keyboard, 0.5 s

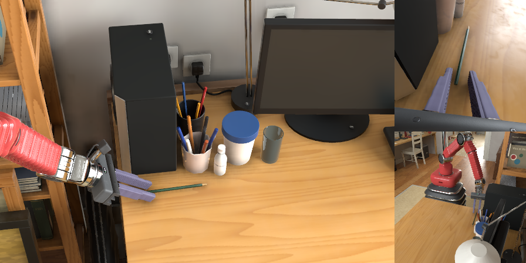R -98 1256 935, 74 64 21, 27 0 -96, 30. Camera 2023, 2 74 67, 100 -2 0

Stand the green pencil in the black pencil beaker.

> x30
